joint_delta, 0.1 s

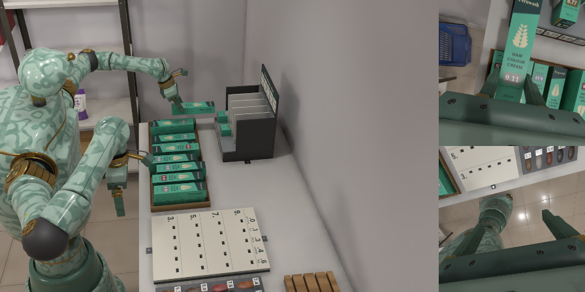R joints 137 69 -94 133 -105 132 -161, 301 -280 306, 0 0 -100, 0 -100 0, 110. L joints 63 81 -59 103 97 -77 44, 499 475 112, 41 0 -91, 1 -100 0, 44. Torso joints 332. Base. Camera 439 -1199 1140, 11 80 -60, 99 -13 1

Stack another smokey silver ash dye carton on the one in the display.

R500501500501501500500500 L533438493431491475489490 B500500500
